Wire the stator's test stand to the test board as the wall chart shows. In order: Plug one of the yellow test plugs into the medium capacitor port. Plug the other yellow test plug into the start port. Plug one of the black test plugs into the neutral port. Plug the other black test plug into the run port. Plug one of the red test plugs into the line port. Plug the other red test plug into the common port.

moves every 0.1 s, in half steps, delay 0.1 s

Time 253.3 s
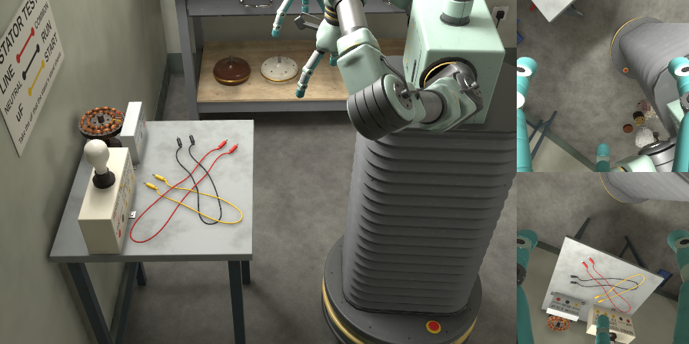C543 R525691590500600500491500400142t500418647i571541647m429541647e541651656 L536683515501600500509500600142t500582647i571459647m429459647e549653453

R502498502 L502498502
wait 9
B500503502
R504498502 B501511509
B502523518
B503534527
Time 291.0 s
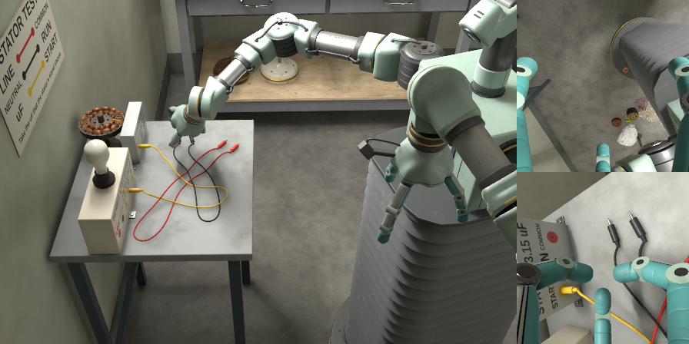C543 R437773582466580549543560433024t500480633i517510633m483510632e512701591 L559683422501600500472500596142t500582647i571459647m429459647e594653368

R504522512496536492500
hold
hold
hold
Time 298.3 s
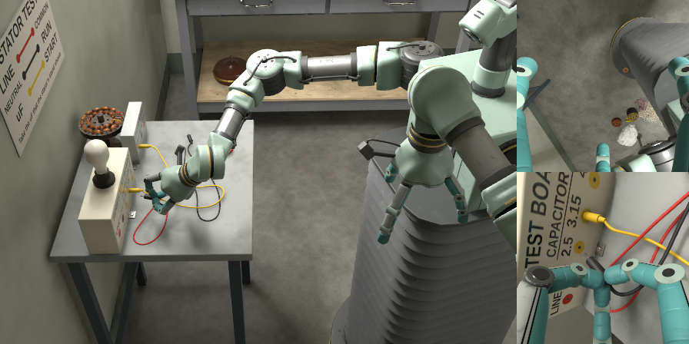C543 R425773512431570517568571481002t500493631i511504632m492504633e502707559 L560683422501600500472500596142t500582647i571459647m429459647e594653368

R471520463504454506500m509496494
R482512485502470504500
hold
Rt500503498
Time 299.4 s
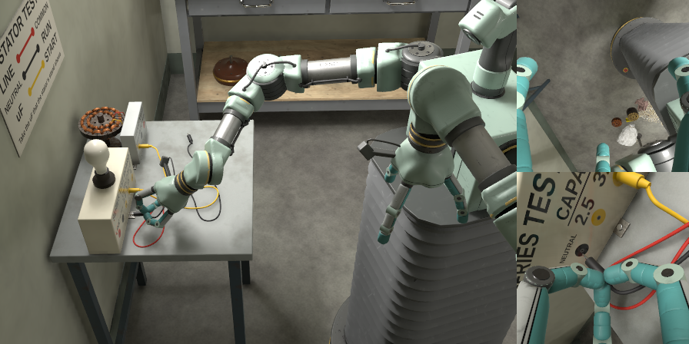C543 R421776507427568503568573497002t500493631i511504633m492504633e502709559 L560683422501600500472500596142t500582647i571459647m429459647e594653368

R498498502
hold
hold
hold
R498502496500506502500
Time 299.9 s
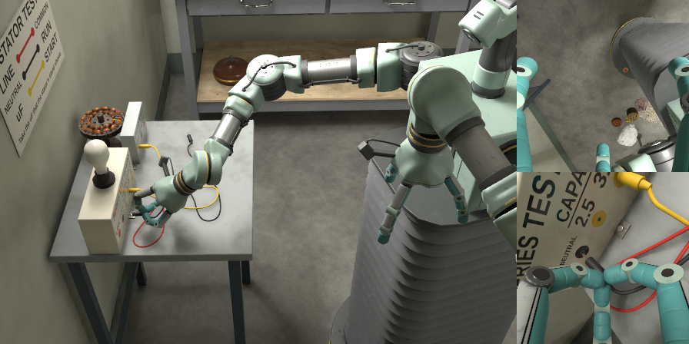C543 R420776507427568503568573497002t500493631i511504633m492504633e502709559 L560683422501600500472500596142t500582647i571459647m429459647e594653368

R492508494500510504500
R490510490500510504500
R488508492500508502500
R488506494
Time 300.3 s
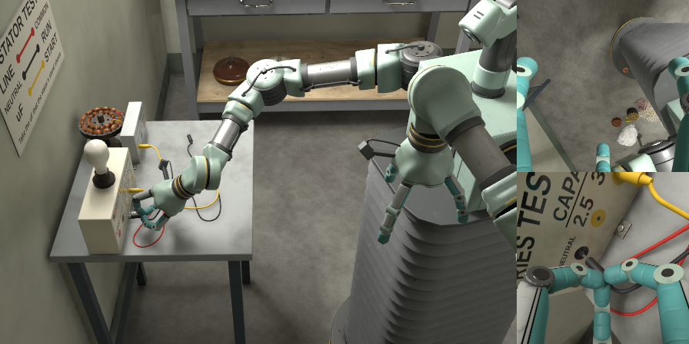C543 R419778506426567507567574494002t500493631i511504633m492504633e502711555 L559683422501600500472500596142t500582647i571459647m429459647e594653368

R490506494
R492504496
R492500500
R492496502500494504500
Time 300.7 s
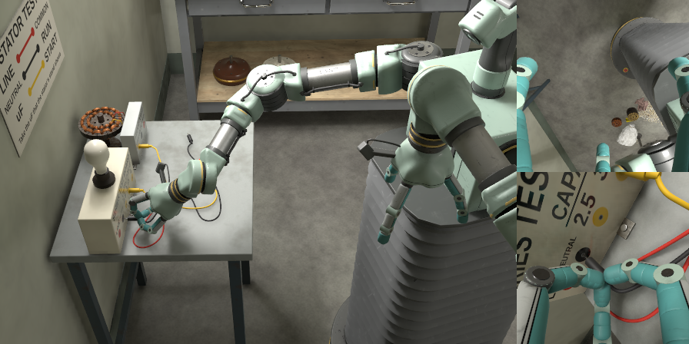C543 R417779506426567507567574493002t500493631i511504633m492504633e502712552 L560683422501600500472500596142t500582647i571459647m429459647e594653368

R492494504500490508500
R492494506500488512500
R490494508500486514500
hold
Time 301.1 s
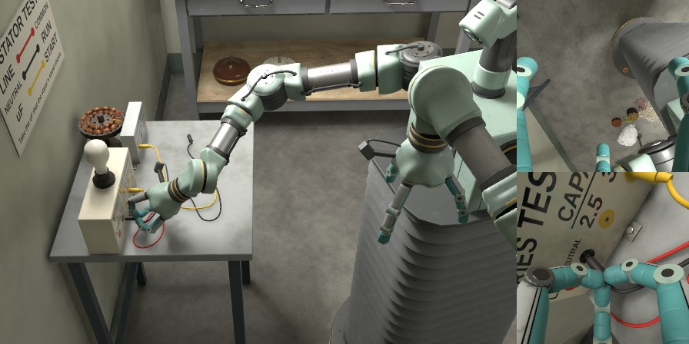C543 R415778506423564503564577497002t500493631i511504633m492504633e502713554 L560683422501600500472500596142t500582647i571459647m429459647e594653368

hold
hold
hold
hold
